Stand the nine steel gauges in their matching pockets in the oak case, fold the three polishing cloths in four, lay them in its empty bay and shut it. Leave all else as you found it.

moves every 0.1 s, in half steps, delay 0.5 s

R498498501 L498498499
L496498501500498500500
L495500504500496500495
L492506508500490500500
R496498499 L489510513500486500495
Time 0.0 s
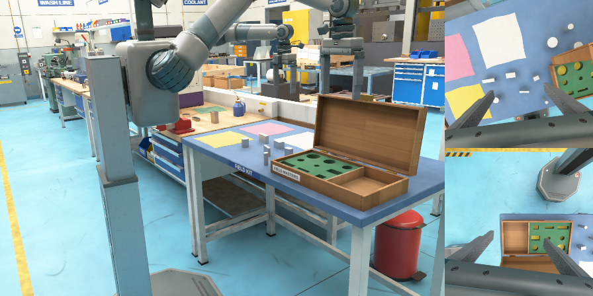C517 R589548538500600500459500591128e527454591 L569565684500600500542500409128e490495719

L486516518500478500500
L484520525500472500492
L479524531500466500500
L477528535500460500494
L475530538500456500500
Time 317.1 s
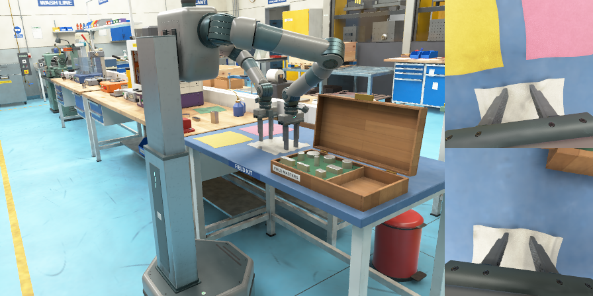C517 R577636685500600500416500446053e603519621 L550636728500600500584500554056e516519788

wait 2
L498498501500500500503
L498498501500500500503
R498500501 L498500501500500500497
R498502501 L498502501
R496504501 L498504501
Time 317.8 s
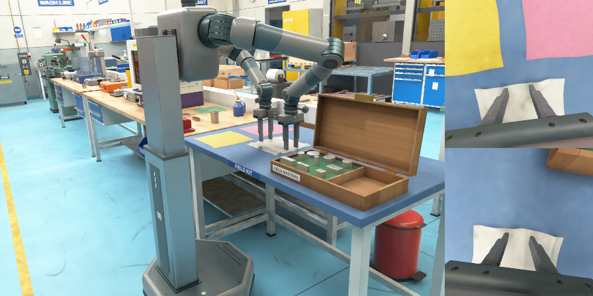C517 R577636685500600500416500446053e603519621 L550636728500600500584500554053e517519788

R496506499 L496506501
R498506499 L496506501
R498506499500500500493 L496506501500500500493
R498506501 L498506501
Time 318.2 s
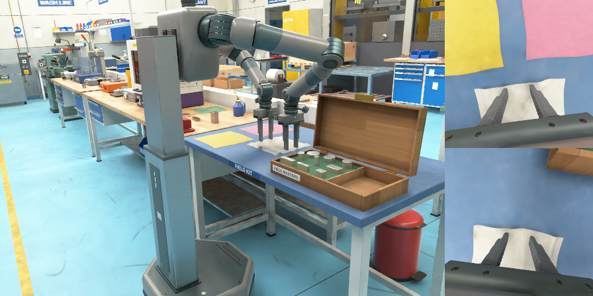C517 R577636685500600500416500446053e603519621 L550636728500600500584500554053e517519788

R498506501
hold
R498504501500500500490 L498504501500500500490
hold
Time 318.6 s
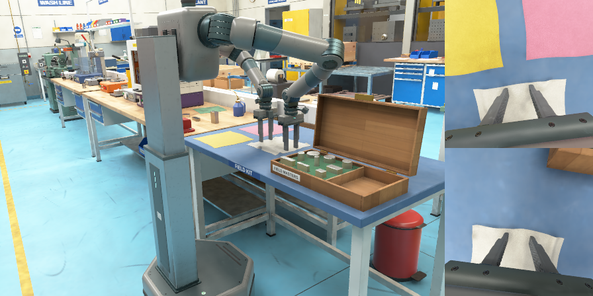C517 R577637685500600500416500446049e603520621 L550637728500600500584500554046e516520788

R498504499500500500490 L496504501500500500492
hold
R498504499500500500492 L496504501500500500490
R498502499
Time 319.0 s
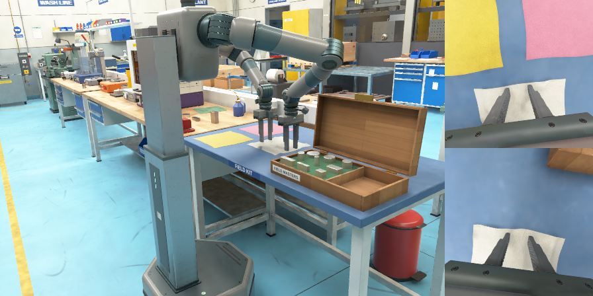C517 R577637685500600500416500446036e603520622 L551637728500600500584500554036e517520788

R498502499500500500491 L496502501500500500491
hold
R499504498500500500497 L498504501
hold
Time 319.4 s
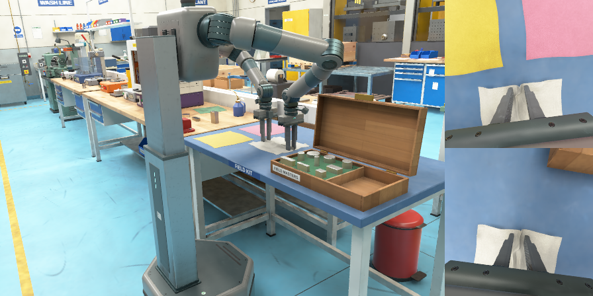C517 R577637685500600500416500446019e603520622 L551637728500600500584500554018e517520788

R498502499500500500495 L496504501500500500495
L496502501500500500495
R498504499
L498504501
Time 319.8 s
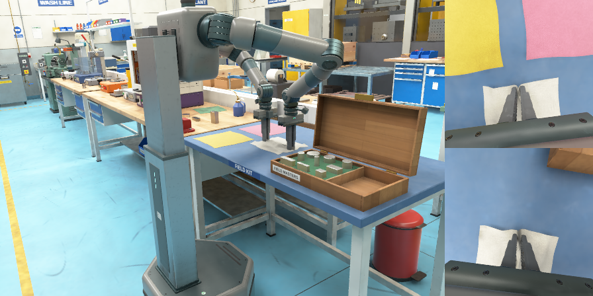C517 R577637685500600500416500446005e603520622 L550637728500600500584500554009e516520788

hold
hold
hold
R498502499
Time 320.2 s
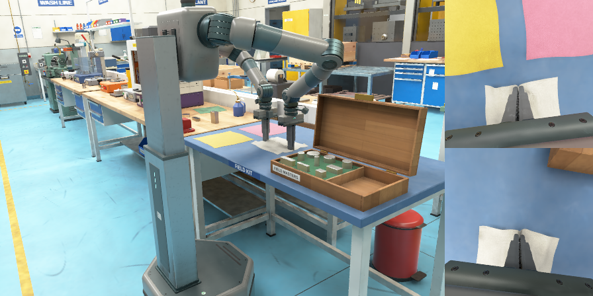C517 R577637685500600500416500446003e603520621 L550637728500600500584500554003e516520788

L496502501
R498504499
L496504501
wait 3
R498502499
hold
R498504499
hold
L498502501
hold
L498504501
hold
R498502499
hold
R498504499
L496502501
hold
L496504501
hold
hold
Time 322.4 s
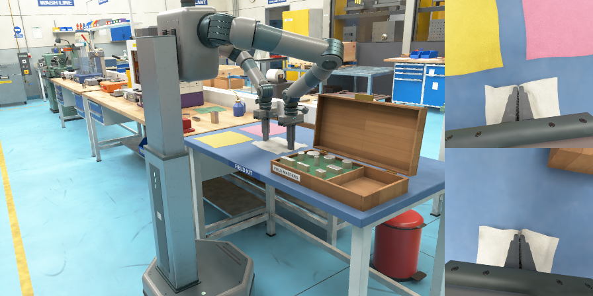C517 R577637685500600500416500446003e603520621 L550637728500600500584500554003e516520788

R498502499
hold
R498504499
hold
hold
L498502501
hold
L498504501
hold
R498502499
hold
R498504499
hold
L496502501
hold
L496504501
hold
hold
R498502499
hold
R498504499
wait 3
R499498498 L498498501
R499492498 L498492501
R500482500 L499480502
R502468501 L501468504
R503454503 L501454504
R503442503 L501442504
R503434503 L504434505
R505428503 L504428507
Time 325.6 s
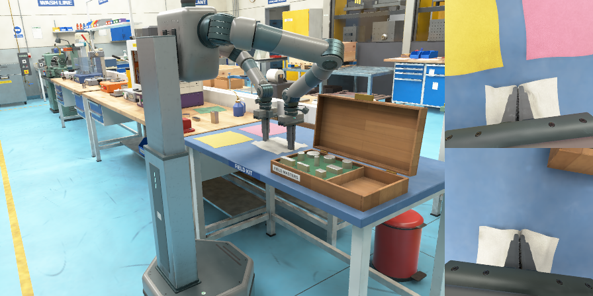C517 R577637685500600500416500446003e603520621 L551636728500600500584500554003e516520788

R505426503 L504426507e502442514
R505424503e509448493 L504424507e501442512
R505426503e508446498 L504426505
R505428505e506452498 L504430505
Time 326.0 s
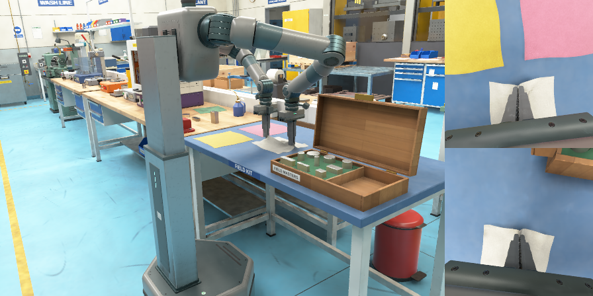C517 R578628686500600500416500446003e604515619 L551627729500600500584500554003e516514790

R505438503e505460495 L504438505
R503448503 L504448505
R501460502 L501462504
R501472502 L499472502
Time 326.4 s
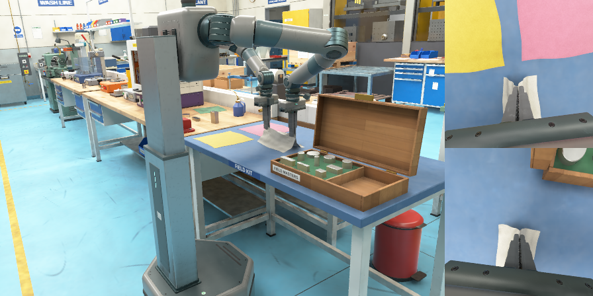C517 R579616686500600500416500446003e605507618 L552616730500600500584500554003e516505793

hold
hold
hold
L498498501
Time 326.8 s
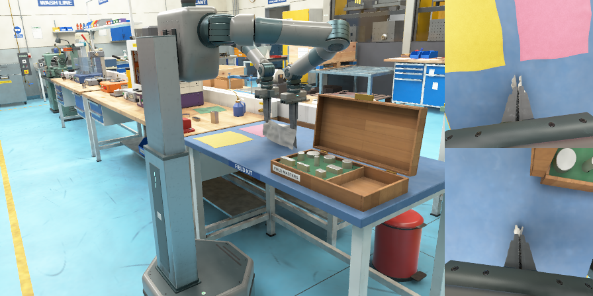C517 R580608687500600500416500446003e606502616 L553608731500600500584500554003e516499794

L498498501
hold
hold
R493500498501500498500 L496500499
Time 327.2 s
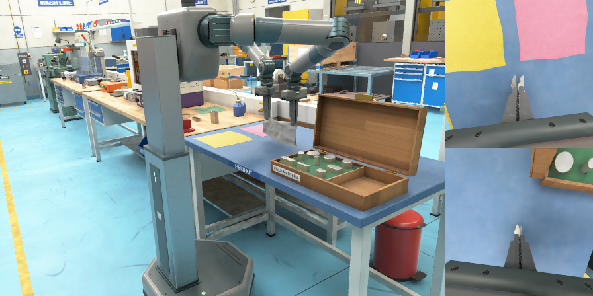C517 R580607687500600500416500446003e606501616 L553607731500600500584500554003e516498794

R491504496 L491504496501500498500
R486510494503500495500 L486510494503500495500
R482516488503500495500 L480516489502500493500
R475522486504502493500 L475524484504500493500
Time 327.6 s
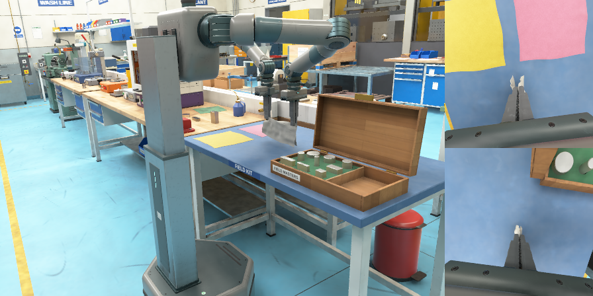C517 R580607687500600500416500446003e606501616 L553607731500600500584500554003e516498794

R470526481506502492500 L468530482506500492500
R466528480506502490500 L465530478506500490500
R463528477507500488500 L463528479507498488500
R461526478507500488500 L461526478507498488500
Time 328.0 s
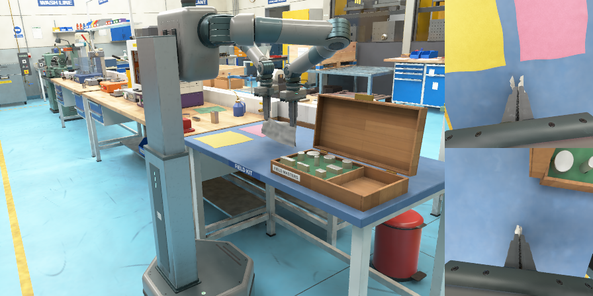C517 R579609686502600501416502446003e606502615 L552609730502600501584498554003e516499794

R458524476509500487500 L458524476509500487500
R458522476509500487500 L458520476508500485500e511534478
R458520474508500485500 L458520474508500485500e512534476
R458520474510500485500 L458520474510500485500
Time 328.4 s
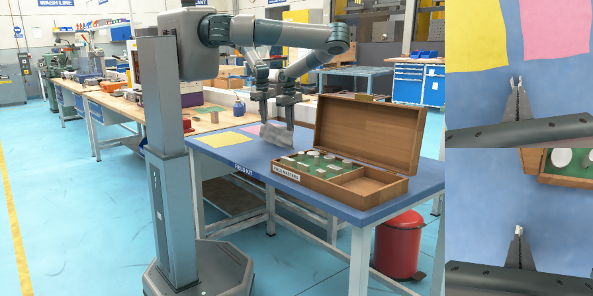C517 R574614683507600505416509446003e605507614 L547613727507600505584492554003e517503793

R458518476510500483500 L458520476510500485500
R458520476510500485500 L460522476510500485500
R461522478510500483500e485554498 L461522478510500485500
R463524479510500485500 L463524477510500483500
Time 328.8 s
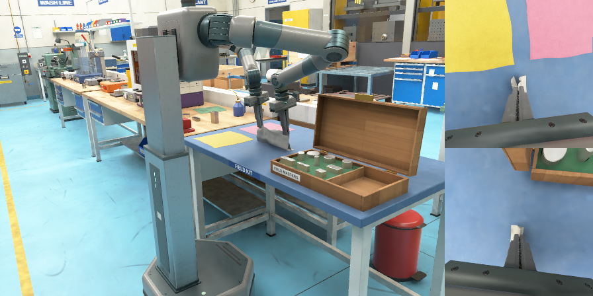C517 R569617679513599508417516447003e604514611 L542617723514599509583484553003e518508790

R464524481512500482500 L465524478510500483500
R466524482512500482500e472570483 L466524480510500483500
R466524482512500482500e465578472 L468524480510500483500
R468524482510500483500e465576470 L468526482510500483500
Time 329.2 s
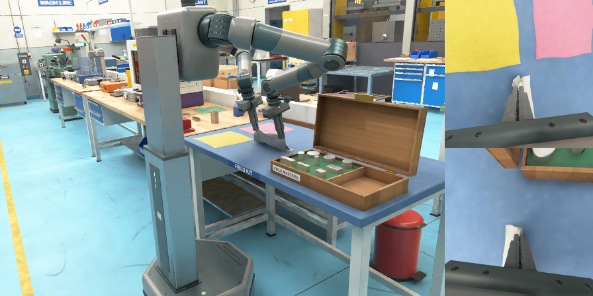C517 R563620675522597514418525448002e601522610 L536620720521597514581475552003e520516785

R470524481510500483500 L470526481512500482500
R470524481510500483500 L468526482512500484500
R468524482512500482500e460566476 L470524481512500484500
R469526484512500482500e451572466 L468524482510500483500
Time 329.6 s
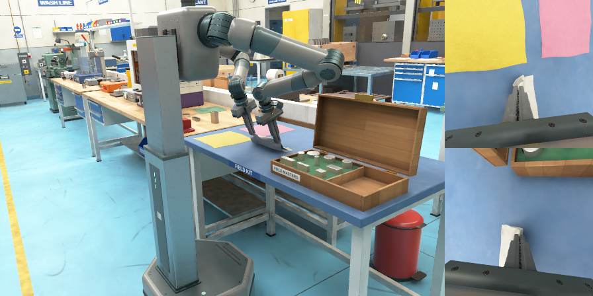C517 R557625672531593520422537450002e598532608 L530625716531593520578463550003e521525779

R470526481512500484500e451566464 L470524481510500483500
R472522483510500485500e454558467 L471524483508500485500
R475518486509500487500e459546472 L475520486509500487500
R481512491506500490500e466536474 L481514491508500490500
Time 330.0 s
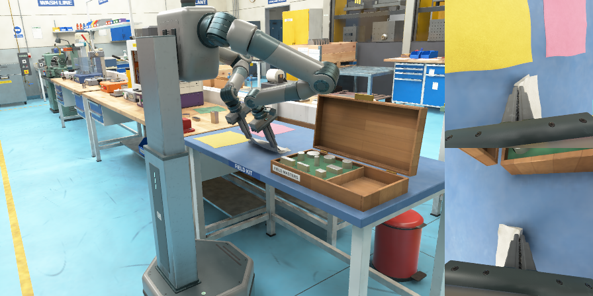C517 R553628670538589524425545452002e592543605 L526628713538589525575455548003e521535772

R486508494504500493500e471528477 L486510494
R491504496e481518482
L494502500
hold
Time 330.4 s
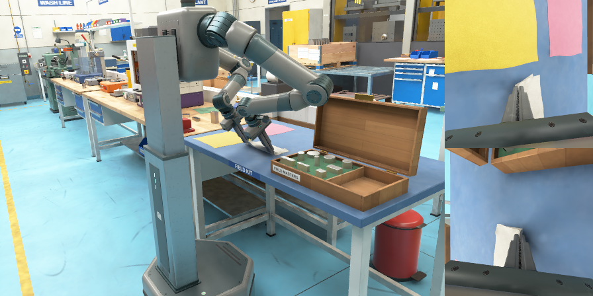C517 R549633667546584529429554455002e584553599 L522633710546584529571446545003e520544764

hold
hold
R498496501500500500514 L498496501499500498513
R498492501 L498492501
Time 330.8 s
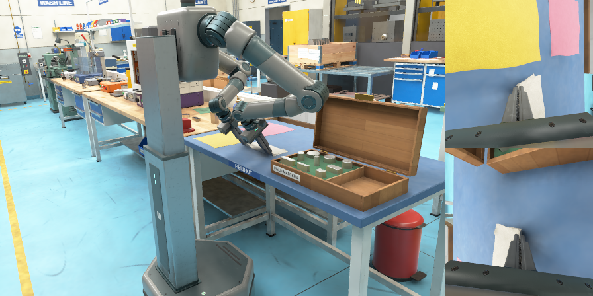C517 R548634666547583530430556456002e581557596 L521633710547583531570444544003e519547761

hold
hold
hold
hold
R495496497498500501500 L496496499499500502500
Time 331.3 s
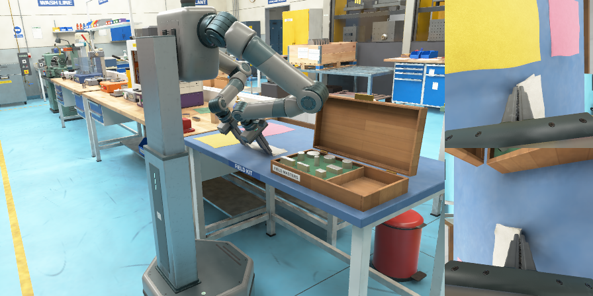C517 R548633666547583531430556456017e581557596 L521633710548582530569443545016e519547761

R491494496497500505500 L493496498
R488492493494500510500 L491494496497500505500
R483488492492500515500 L488492495494500508500
R478484487487500520500 L486490494493500512500
R473478487482500526500 L483488492490500515500
R474468488479500531500 L480486489488500518500
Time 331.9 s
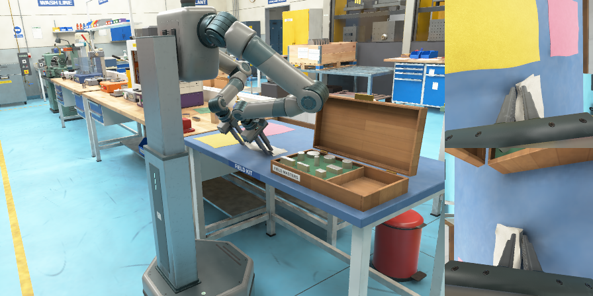C517 R548633666547583530430556455017e581556596 L521633710547583530570444545016e520546762

R476458494478500533500 L478484489487500520500e504470528
R482448501477500535500e549436528 L479480491487500520500e503464532
R486444508475500536500 L479478498487500520500e502460539
R490444515476492534500 L480474503487500520500
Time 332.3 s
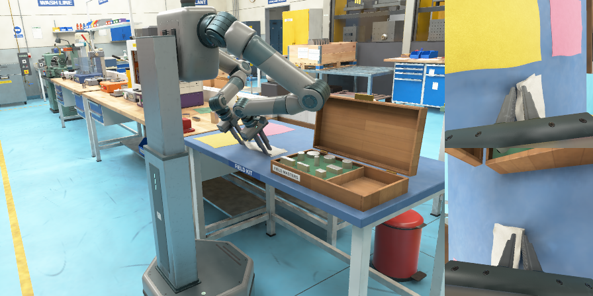C517 R545631664540588526426548453016e583553596 L519632709544586528572448546016e520545764

R494450522479484529505 L482470509485500521500
R495464526485472521500 L483466515485500521500
R498478530489464511503 L484464517485500523500
R500490531493460504500 L484464519485500523500
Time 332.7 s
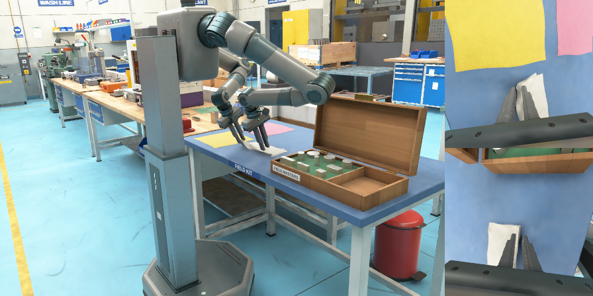C517 R542625663524596516419529449016e589545599 L516629707534591522577459549016e520540768

R502494531496458501504 L485464523487500522503
R502496531496456501500 L486466533487500520500
R504496530498456501503 L486470545488500518503
R502496531496456501500 L487476558491500513500
